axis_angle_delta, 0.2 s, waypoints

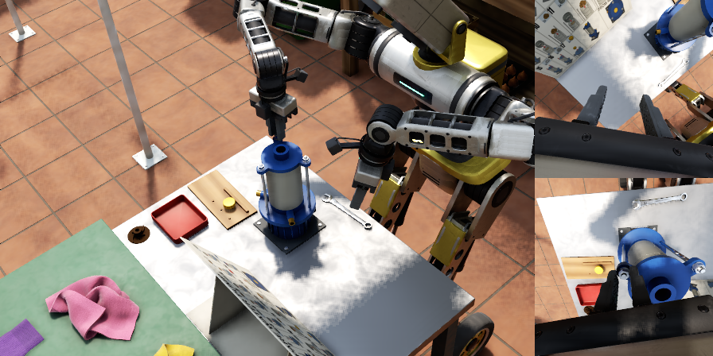R 359 -205 282, 0 1 -100, -16 99 1, 18. L 388 114 337, 15 -21 -97, -80 -59 0, 50. Base. Camera 1080 853 1438, -38 -59 -71, -78 62 -10

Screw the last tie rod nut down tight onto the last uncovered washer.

right position: 0.0 0.0 0.0; rotation: -0.02 -0.01 1.00 2.5
left position: 0.0 0.0 0.0
base: 0.0 0.0 0.0
